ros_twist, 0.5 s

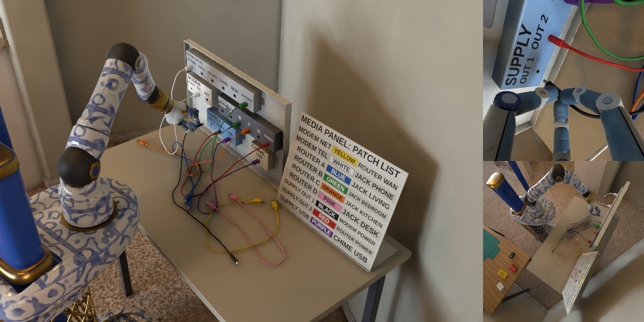R 663 157 889, 61 -24 -76, -71 27 -65, 5, tips 0 -16 145, 6 0 141, -9 1 143. Base. Camera -570 -1078 2030, 62 50 -60, 63 -78 0

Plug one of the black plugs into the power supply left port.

twist: {linear: {x: 0.039, y: -0.002, z: -0.040}, angular: {x: 0.00, y: 0.00, z: 0.10}}
gripper: {position: 0.000}
thumb: {thumb_x: 0.000, thumb_y: 0.000, thumb_z: 0.000}
index: {index_x: 0.000, index_y: 0.000, index_z: 0.000}
middle: {middle_x: 0.000, middle_y: 0.000, middle_z: 0.000}
cmd_vel: {linear: {x: 0.000, y: 0.000}, angular: {z: 0.000}}
